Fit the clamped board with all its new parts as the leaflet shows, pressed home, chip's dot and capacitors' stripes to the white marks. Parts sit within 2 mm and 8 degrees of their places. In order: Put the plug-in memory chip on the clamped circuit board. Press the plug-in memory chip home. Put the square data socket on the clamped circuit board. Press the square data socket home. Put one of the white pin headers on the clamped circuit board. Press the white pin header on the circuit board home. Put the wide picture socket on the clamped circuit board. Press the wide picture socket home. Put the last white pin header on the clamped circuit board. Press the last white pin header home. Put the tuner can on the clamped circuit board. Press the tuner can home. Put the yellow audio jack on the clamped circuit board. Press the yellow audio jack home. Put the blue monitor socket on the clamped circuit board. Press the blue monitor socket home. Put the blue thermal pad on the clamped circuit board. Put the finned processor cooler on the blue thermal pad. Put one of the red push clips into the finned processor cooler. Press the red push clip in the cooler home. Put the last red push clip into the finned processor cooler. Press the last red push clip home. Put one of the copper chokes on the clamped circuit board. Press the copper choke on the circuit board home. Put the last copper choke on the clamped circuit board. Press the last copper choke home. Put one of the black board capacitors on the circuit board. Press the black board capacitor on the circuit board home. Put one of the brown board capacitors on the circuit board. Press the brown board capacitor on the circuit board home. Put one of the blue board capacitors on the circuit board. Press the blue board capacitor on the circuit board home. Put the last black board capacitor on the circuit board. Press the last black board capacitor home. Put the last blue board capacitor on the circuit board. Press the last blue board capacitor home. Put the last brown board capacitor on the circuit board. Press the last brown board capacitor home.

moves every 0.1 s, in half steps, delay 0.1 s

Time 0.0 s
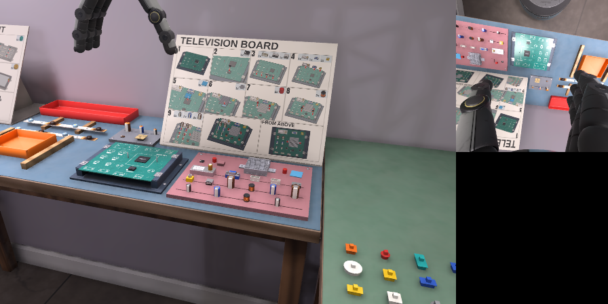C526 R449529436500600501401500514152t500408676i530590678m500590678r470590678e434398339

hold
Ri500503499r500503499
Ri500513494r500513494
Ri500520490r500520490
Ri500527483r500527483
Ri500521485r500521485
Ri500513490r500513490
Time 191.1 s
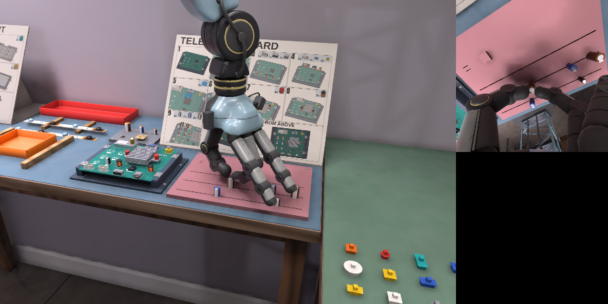C526 R505590406504600497572495431008t500483658i530623659m500515660r470623659e439429378

Ri500497503
hold
hold
R500496500i500500499r500499501
R500494500
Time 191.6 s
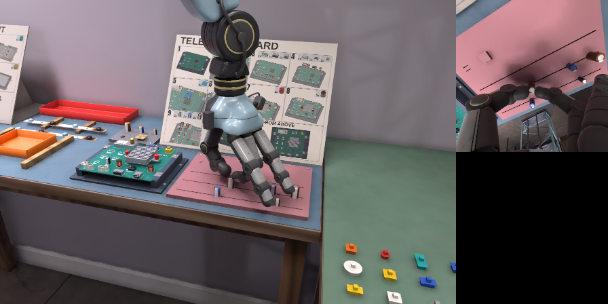C526 R505590406504600497572495431008t500483658i530619662m500515660r470619662e439429378

R500488500i500501499
R498482500i500499501
R496468500
R490460503
R475456512
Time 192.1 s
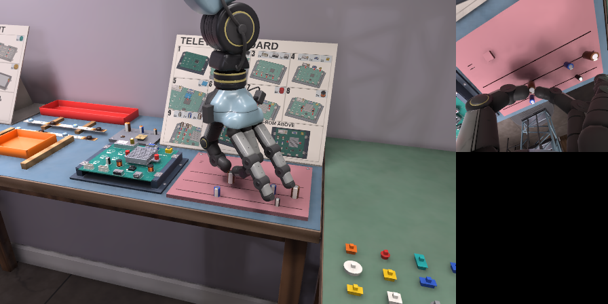C526 R505586406504600497572495431008t500483658i530618662m500515660r470618662e438427376

R457458519
R432470529
R413484537500502500500
R399496544
R395498546
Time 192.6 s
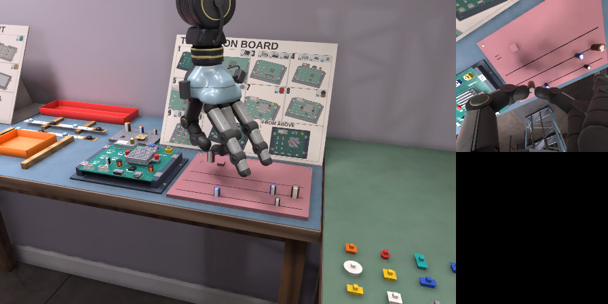C526 R491578412504600497572495431008t500483658i530618662m500515660r470618662e426421374

R393498546498502500500
R393500546
R393502546e436500505
R395500546
R397500546
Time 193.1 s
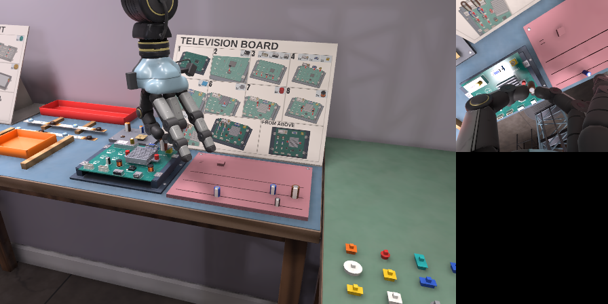C526 R464578423505600496571494430008t500483658i530618662m500515660r470618662e407420376

R403502544500502500500
R419510536
R440518525
R465528515
R483532507
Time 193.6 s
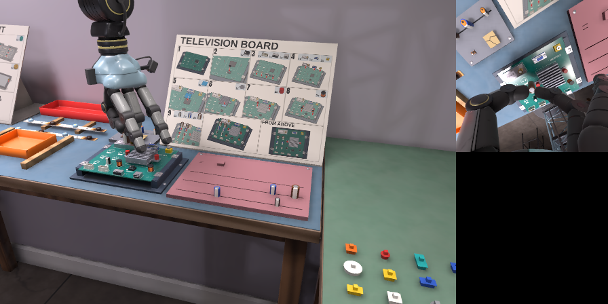C526 R442579433505600496570494429008t500483658i530618662m500515660r470618662e393422378

R494522502
hold
hold
hold
hold
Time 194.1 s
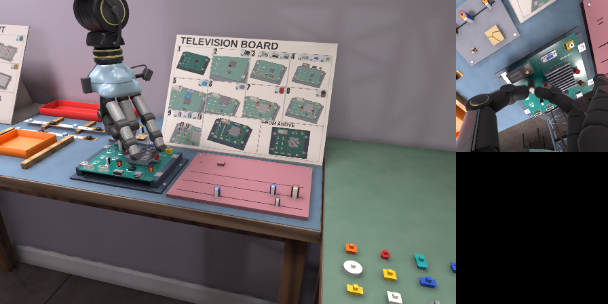C526 R440584434504600496570494429008t500483658i530618662m500515660r470618662e392425380

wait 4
R500502500
R498504502
R498506502
hold
R500504500
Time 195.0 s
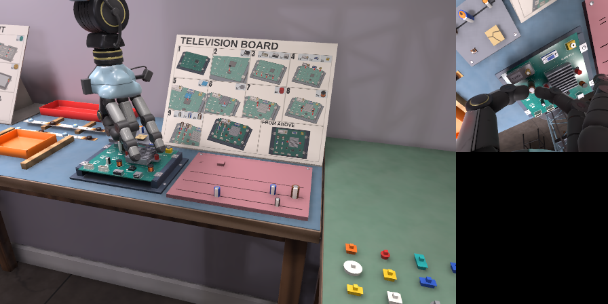C526 R440585434504600496570494429008t500483658i530618662m500515660r470618662e392425381

R500504500
R500504500
R500504500
hold
hold
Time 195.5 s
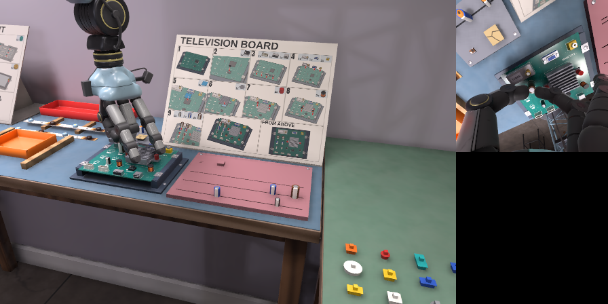C526 R440586434504600496570494429008t500483658i530618662m500515660r470618662e393426381

hold
hold
Rm500499500
Rt500499500m500501500
hold
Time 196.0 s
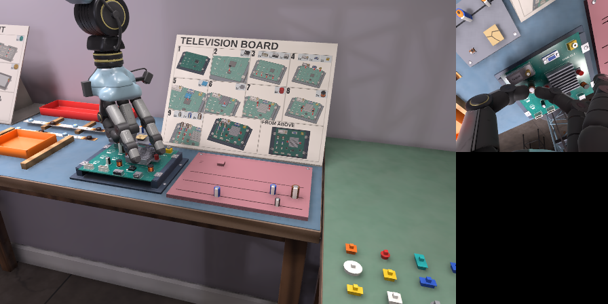C526 R440586434504600496570494429008t500483658i530618662m500515660r470618662e393426382

Rt500498500m500502500
Ri500503497r500503497
R500498500i500505496r500505496
R500492500i500505496r500505496
R500486498t500502500i500504496m500498500r500504497
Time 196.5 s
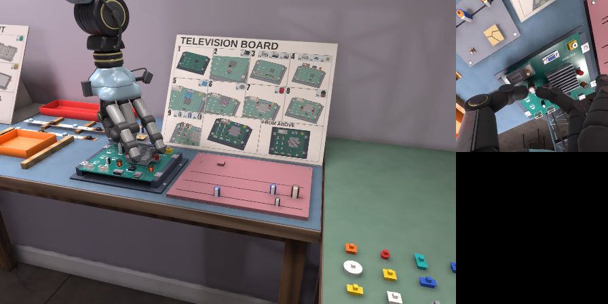C526 R440585434504600496570494429012t500481658i530622659m500516661r470622659e393426381

R500490498502502502500t500505500i500502498m500494499r500502498
R500498498504502504500
R502502500504500504500t500504500m500495500
R502500500504500504500t500504500m500495500
R500500500504500504500t500504500
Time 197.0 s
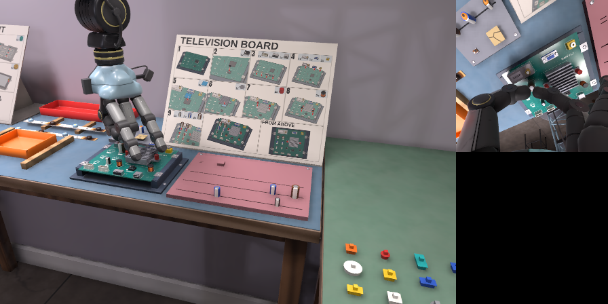C526 R440584434502600499570497429001t500486658i530625657m500510660r470624657e395424380

R500502500504500504500t500504500m500497500
R500504500t500500499i500499501m500499499r500500501
R500506500t500500499i500498502m500498499r500498502
R500510500i500497503r500497503
R500514500r500497503
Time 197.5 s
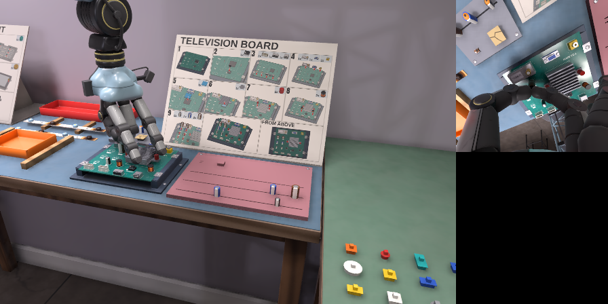C526 R440585434501600501570500429000t500488658i530623658m500508660r470624658e398423379

R500516500i500498502
R500518500r500499501
R500518500i500499501
Ri500499501r500500499
hold
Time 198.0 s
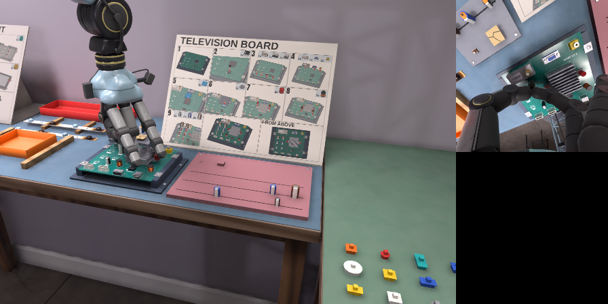C526 R440586434501600501570500429000t500488656i530621660m500508658r470622660e398424380

Ri500501499
hold
hold
R498504500t500504499i500499501m500492498r500505496
R498494500t500510496i500495504m500483492r500503498
R500486500t500516491i500493506m500475484r500499501
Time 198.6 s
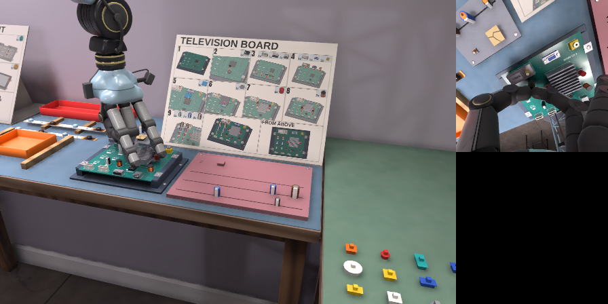C526 R440586434501600501570500429000t500488656i530622660m500508658r470617664e398424380

R504478498t500516490i500494505m500474482r500495504
R519484488t500511493i500499501m500482487r500498501
R538494477t500500499i500505496m500498497r500505496
R563500461498498500500t500493501m500509501r500506495
R580500450t500492501i500505495m500510501
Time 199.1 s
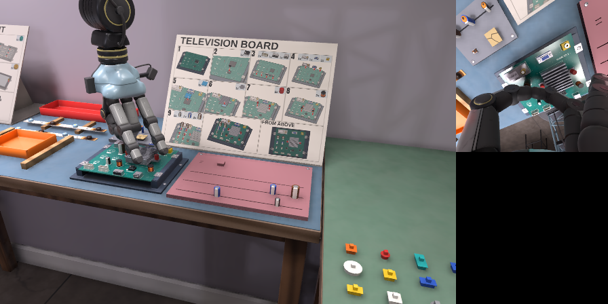C526 R443583432501600501570500429000t500489657i530617664m500506659r470615665e400421378

R592498441498498498500i500505495r500505496
R596498439t500497501i500505496m500504501r500505496
R596500439498498498500i500505496r500505496
R598500438498498498500i500505496r500503497
R598500438496500496500
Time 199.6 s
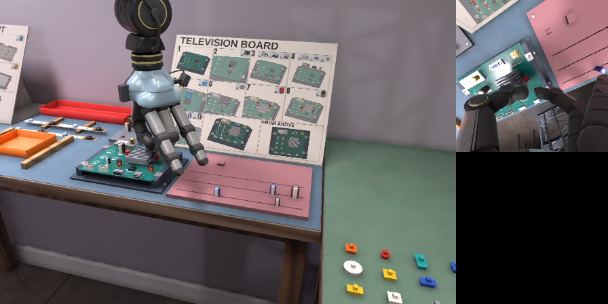C526 R466583418501600500571499430011t500482658i530623659m500516660r470623659e415419375

R596500439
R594500441498498498500
R590502443498498498500
R575508452
R556516466498500498500
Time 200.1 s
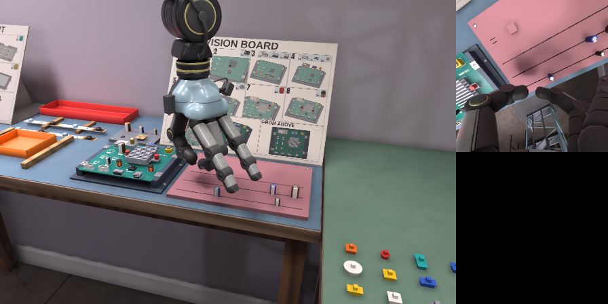C526 R490583402503600498572496431011t500481658i530625657m500516660r470624657e430419371

R535524479
R517528489
R504520496
hold
R500500500
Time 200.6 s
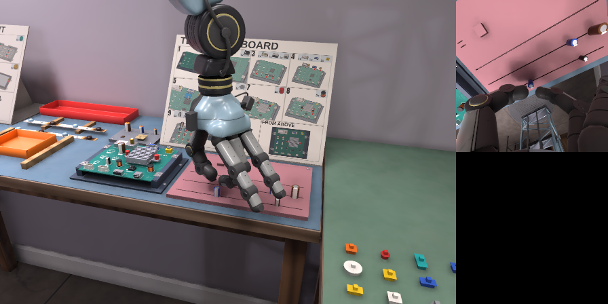C526 R498588397504600497572495431011t500481658i530625657m500516660r470625657e438423372

hold
hold
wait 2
R498508500
R498514500500498498500
R498516500
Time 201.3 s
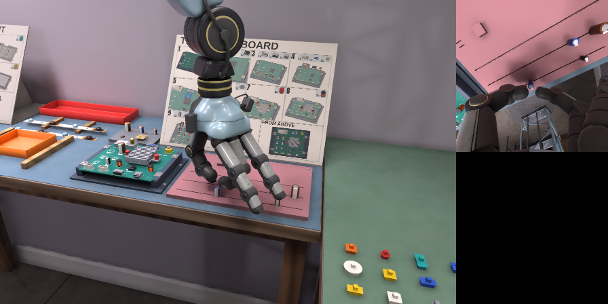C526 R498589397504600497572495431011t500481658i530625657m500516660r470625657e438423373

R500512500
R500508500
R500506500
hold
hold
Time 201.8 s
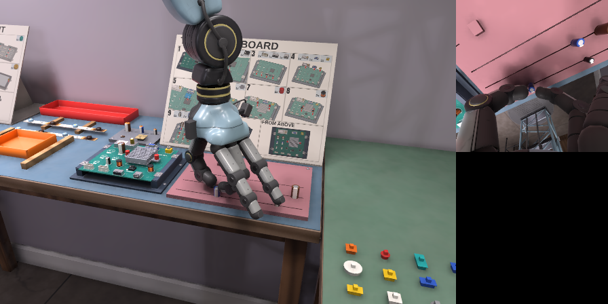C526 R498592397505600497573494432011t500481658i530625657m500516660r470625657e439425374

Rt500502500m500499500
Rt500505500m500495500
Rt500505500
Rt500505500m500495500
Rt500500499m500499499
Ri500497502r500497502
Ri500496503r500496504
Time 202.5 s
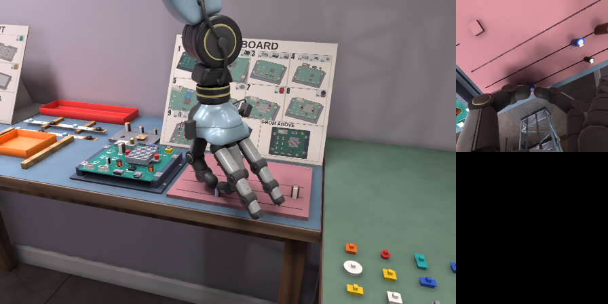C526 R498591397505600497573494432005t500485659i530625657m500513661r470625657e439425374

Rt500501499i500496504m500498499r500496504
Ri500497503r500496503
Rr500499501
Ri500499501
Rr500499501
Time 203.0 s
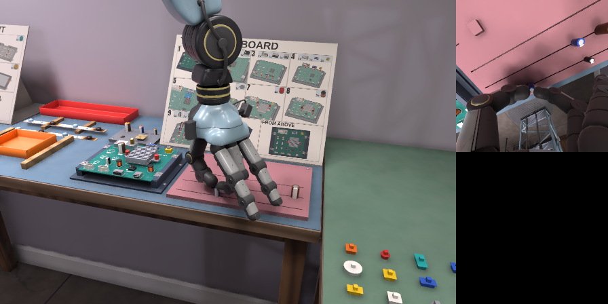C526 R498592397505600497573494432005t500484658i530619662m500513660r470620661e439425374

Rr500500499
Ri500501499r500500499
Rt500501500r500499500
hold
R500498500
R500496500
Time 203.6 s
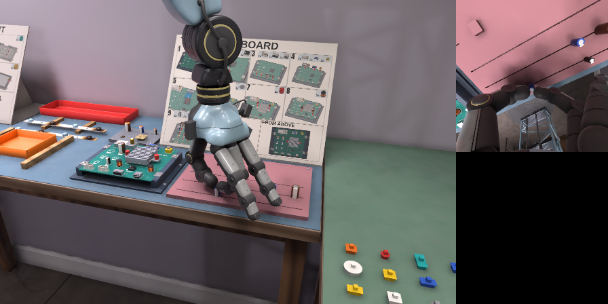C526 R498592397505600497573494432005t500484658i530618663m500513660r470619661e439425374

R500490500
R500484500
R498474500
R494464502
R483456509
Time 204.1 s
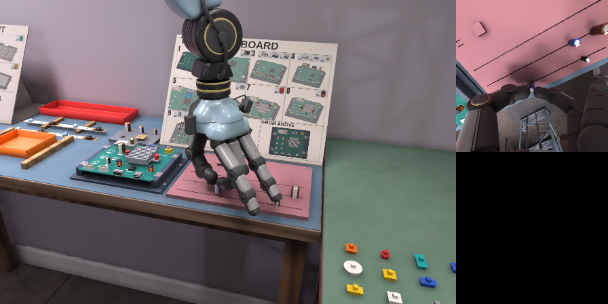C526 R498589397505600497573494432005t500484658i530618663m500513660r470618662e437423373

R465456517500502500500
R442464529
R417478538
R401492546
R393498548500502502500
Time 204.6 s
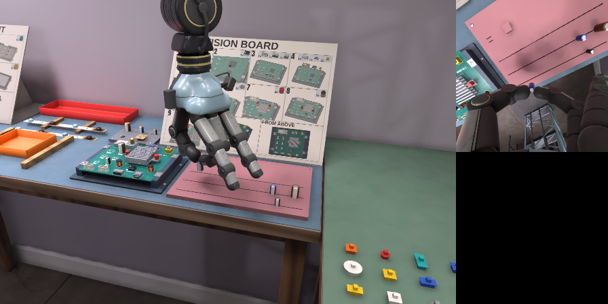C526 R487579403505600497572495431005t500484658i530618663m500513660r470618662e425417370

R392500550
R392500550
R390500551
R392500550500502500500
R393500548
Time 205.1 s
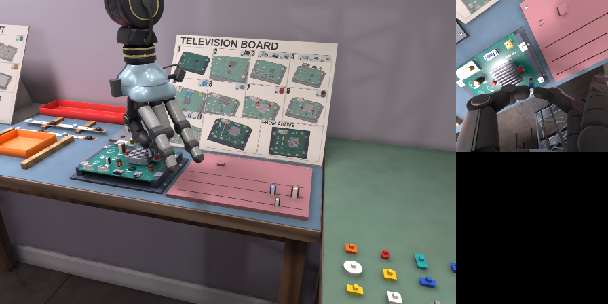C526 R459579415504600497571495430005t500484658i530618663m500513660r470618662e406416373

R395502548502502502500
R407506543
R427514536
R450522524
R471530514
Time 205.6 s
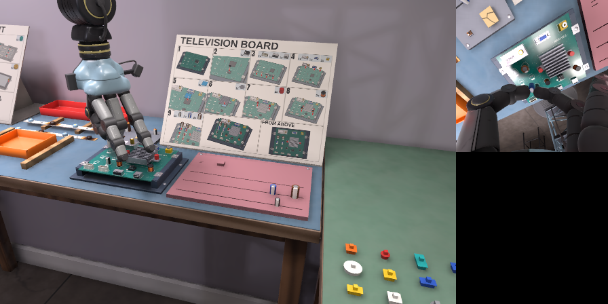C526 R435580427504600498570496429005t500484658i530618663m500513660r470618662e390418374

R488526505
R498514502
R500504500
hold
hold
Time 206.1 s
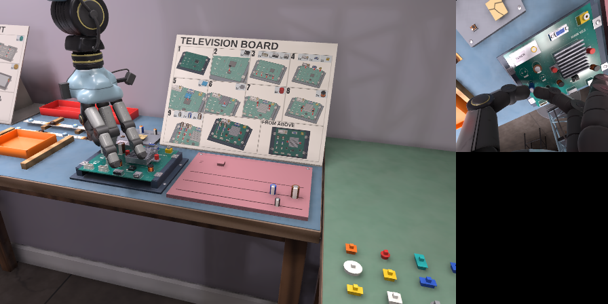C526 R431585429503600498570496429005t500484658i530618663m500513660r470618662e389422377

hold
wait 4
R500502500502502502500
R498504500502504502500
R498504500
R498504500
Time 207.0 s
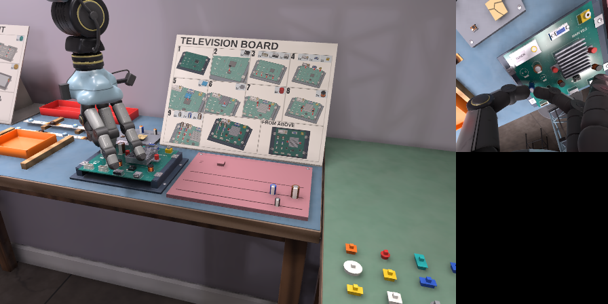C526 R431586429502600499569497428005t500484658i530618663m500513660r470618662e390421377

R500504500
R502504500
R500504500
R500504500
hold
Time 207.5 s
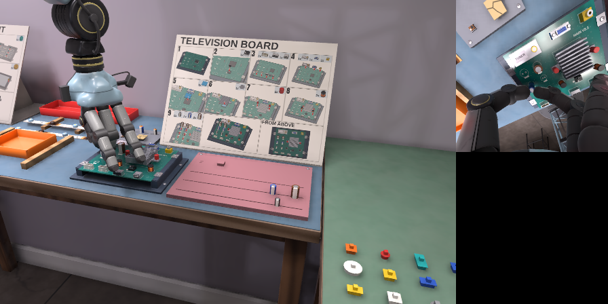C526 R430587429502600499569497428005t500484658i530618663m500513660r470618662e390422378

hold
R500500500
hold
hold
Ri500501499m500499500
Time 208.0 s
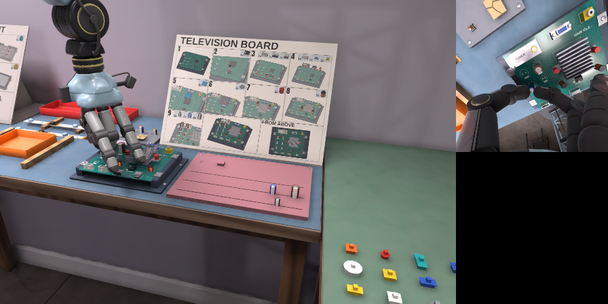C526 R430587429502600499569497428005t500484658i530618663m500513660r470618662e390422378

Rt500500501i500501500m500499500
Rt500499500i500501500m500501500
hold
Rt500498500i500501499m500502500r500501499
Ri500503497m500502500r500503498
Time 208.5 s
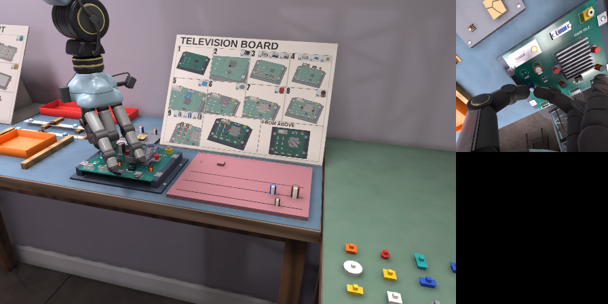C526 R430587429502600499569497428006t500484658i530619662m500513660r470618662e390422378

R500496500t500499500i500506495r500505497
R500490500i500505496r500504497
R500488500t500505499i500507494m500496500r500503498
R500494500502500502500t500506499m500495500
Rt500505500m500495500
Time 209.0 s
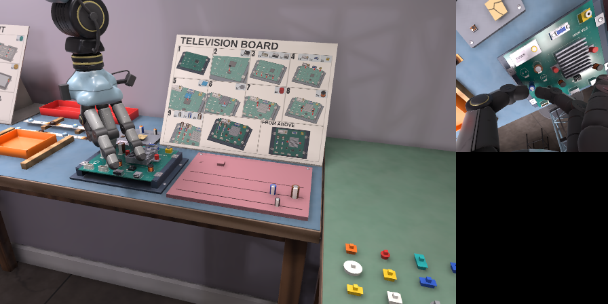C526 R430585429502600499569498428008t500483658i530622659m500514660r470623658e390421377

R502500500502500504500t500504500m500495500
R500500500t500504500m500496500
R500500500502500502500t500500499i500499500m500499499r500499501
R500504500502500502500t500500499i500499501m500498499r500498501
R500506500i500498502
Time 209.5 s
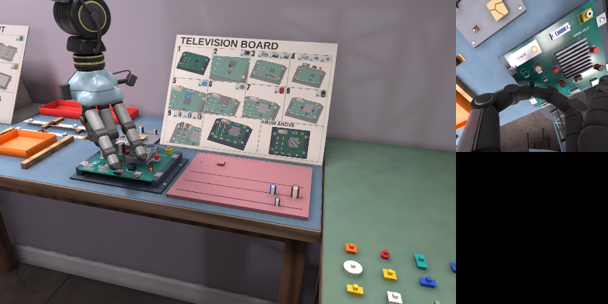C526 R430586429500600501569500428000t500489658i530624658m500509661r470625657e392421377

R500510498t500501500i500497502r500498502
R498512500i500498501r500498502
R498514500i500499501
R500518500i500500501
R500520498
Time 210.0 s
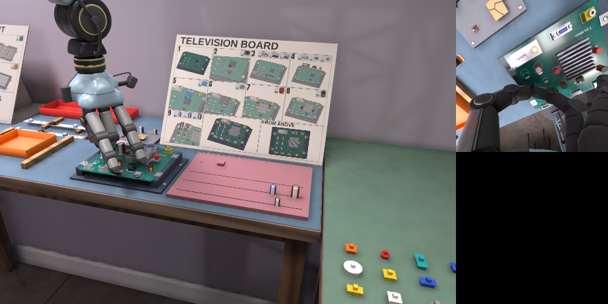C526 R430587429500600501569501428000t500488657i530622659m500509659r470621660e394421377

Ri500499500
hold
hold
R500506498t500504499m500492498r500499501
R500496498t500510496i500503498m500483492r500495504
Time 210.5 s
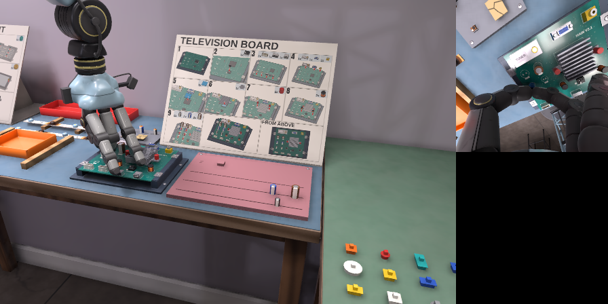C526 R430587429500600502569501428000t500489656i530616664m500509658r470620661e394421378

R498488500t500516491i500499500m500475484r500492506
R500478500t500516490i500499501m500474482
R508476497t500511493i500500499m500481487r500499500
R517480493t500500498i500506495m500496496r500507494
R537488485498500500500t500493501m500506501r500511491
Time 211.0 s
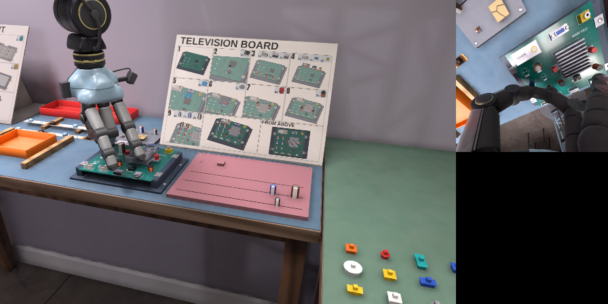C526 R431584429500600501569501428000t500490657i530617664m500507659r470613666e393419375

R558494477498500498500t500493501i500506495m500508501
R580498470498500498500i500504497r500505496
R593500463498498498500i500505496
R601500460498498498500i500505496
R603500460498498496500i500505496r500501500
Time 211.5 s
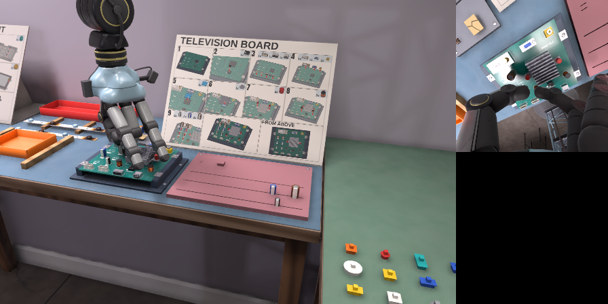C526 R447582422501600500570499428008t500483657i530620661m500515660r470624657e402418375

R603500460
R603500460496500496500
R605500458i500502498
R603500458498498496500
R603500458498498496500
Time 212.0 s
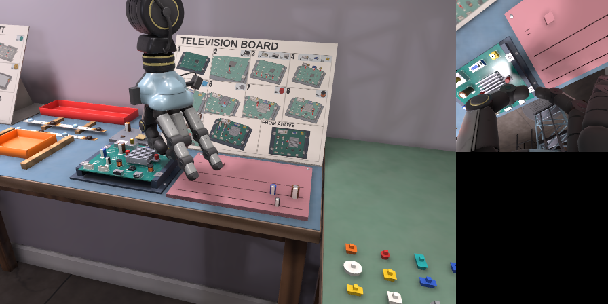C526 R473582412503600497570496429009t500483658i530623659m500515660r470625657e417419374

R603500460
R601500460498498498500
R603500458498498496500e564512491
R603500460498498496500i500503497
R601502460496500496500
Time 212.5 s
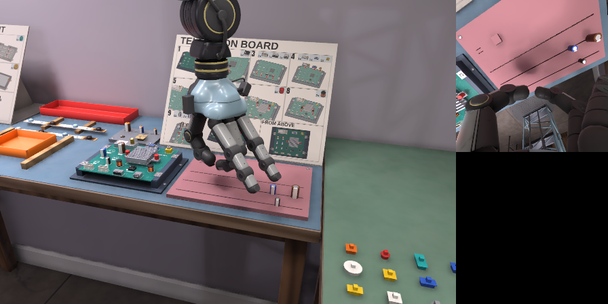C526 R499582401505600496572493430009t500483658i530623659m500515660r470625657e433422373

R599502460
R591502463498498496500
R574512470
R553524480
R529532488
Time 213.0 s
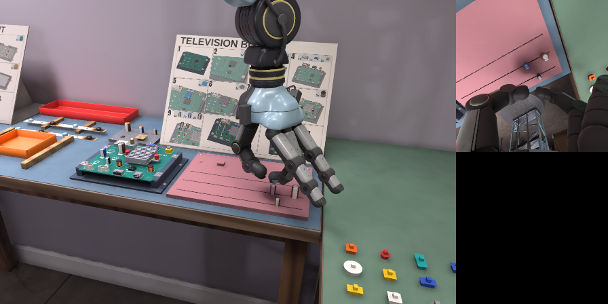C526 R523583392507600493572490431009t500483658i530622659m500515660r470625657e447427371

R513532493
R504520498
hold
hold
hold
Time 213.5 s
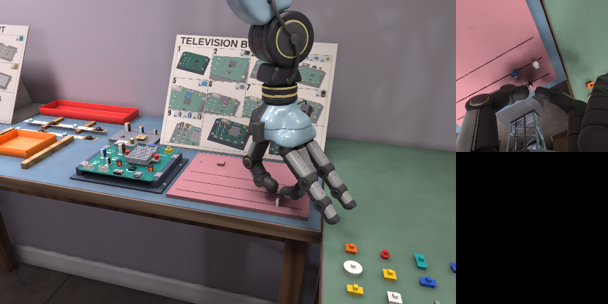C526 R527589390508599493572490432009t500483658i530622659m500515660r470625657e452431372

hold
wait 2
R500506500
R500512500
R500516500
R500512500
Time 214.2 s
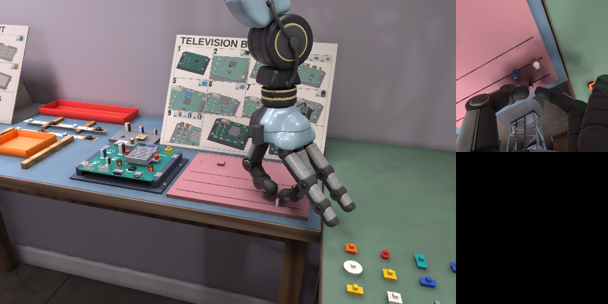C526 R527591390508599493572490431009t500483658i530622659m500515660r470625657e453432373

R500508500500502498500
R500504500
R498504500500500500500
hold
R500500500t500503500i500502498m500496500
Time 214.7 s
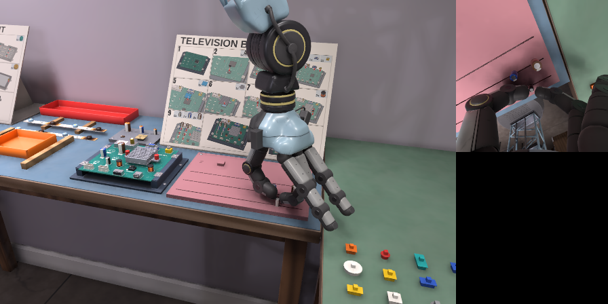C526 R527592390508599493572489431009t500483658i530622659m500515660r470625657e453433374

Rt500505500m500495500
Rm500495500
Rt500504500m500495500
Rt500499500m500498499r500499501
Rt500499499i500501499m500498498r500497503
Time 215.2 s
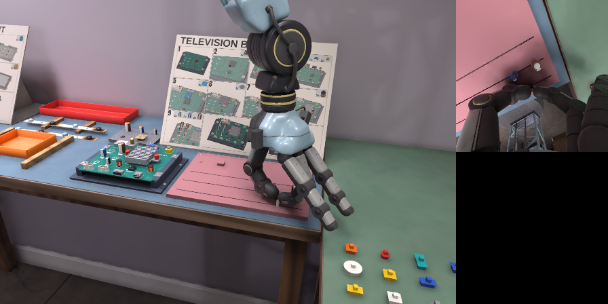C526 R527592390508599493572489431002t500486658i530621660m500512662r470625657e453433374

Rr500496503
Ri500500499r500497502
Rt500501499i500501499r500498501
Rr500498502
Rr500498502
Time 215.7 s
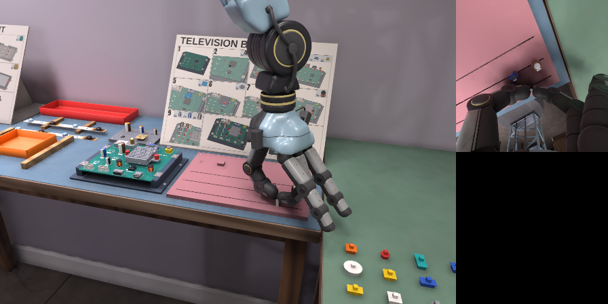C526 R527592390508599493572489431003t500485658i530618663m500511660r470620660e453433374

Rt500501500i500503497
hold
Rr500499501
hold
hold
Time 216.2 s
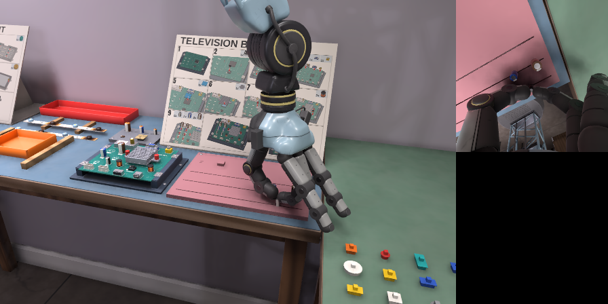C526 R527592390508599493572489431003t500485658i530616665m500511660r470619662e453433374

R500496500
R500494500
R500488500r500500499
R498482500
R496468500r500500499
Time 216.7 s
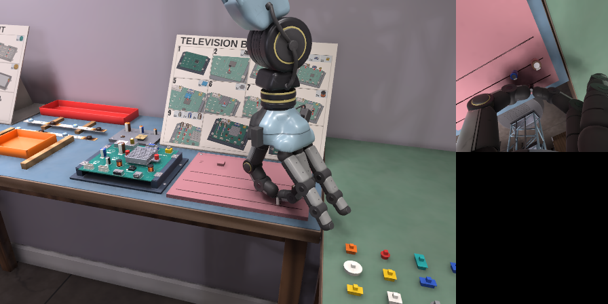C526 R527591390508599493572489431003t500485658i530615665m500511660r470617663e453433373

R490460503
R477456508
R459460513
R433470521500500502500
R414482527
